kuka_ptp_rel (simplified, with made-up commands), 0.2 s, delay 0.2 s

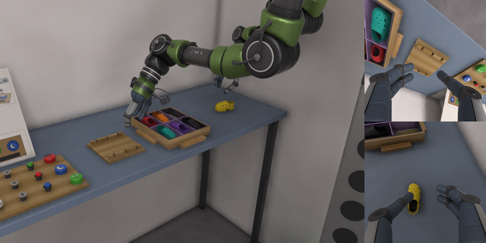R joints 34 11 65 25 -110 -13, 470 -340 97, 38 37 -85, 83 -54 14, 45, tips 0 -32 145, 12 30 147, -12 31 147. L joints -13 3 84 -41 -84 -58, 539 196 133, 37 -2 -93, -11 99 -7, 45, tips 0 32 146, 12 -30 146, -12 -30 146. Torso joints 836. Base. Camera -73 990 594, 44 -79 -42, -87 -50 4

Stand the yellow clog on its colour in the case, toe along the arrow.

R: PTP_REL {A1 -0.05, A2 0.66, A3 -3.00, A4 -0.69, A5 2.09, A6 -1.80}
R: GRIP(45.2)
L: PTP_REL {A1 0.02, A2 0.02, A3 -0.11, A4 -0.01, A5 0.08, A6 0.04}
L: GRIP(45.9)
